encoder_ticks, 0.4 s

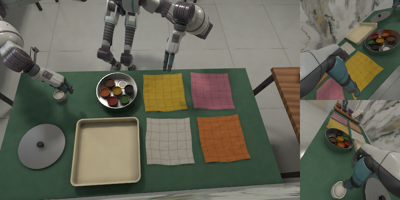R joints 131 42 -90 95 114 -60 -35, 764 -48 929, 1 2 -100, 12 99 2, 50, tips 21 9 154, 21 106 154, 9 54 93. L joints 27 65 50 135 79 -103 26, 478 480 1011, 0 0 -100, -100 0 0, 119, tips 21 13 152, 30 -130 154, 6 -130 154. Torso joints 285. Base. Camera 1148 477 1850, -43 -5 -90, -22 97 5
3538,2521,1019,3128,3350,1367,1650,50,21,9,154,21,106,154,9,54,93,2355,2792,2616,3590,2946,879,2343,119,21,13,152,30,-130,154,6,-130,154,285,0,0,2048

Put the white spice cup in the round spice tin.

3517,2567,1021,3123,3360,1355,1598,54,21,7,153,21,109,154,9,54,93,2353,2790,2614,3590,2943,880,2341,119,21,13,152,30,-130,154,6,-130,154,287,0,0,2048
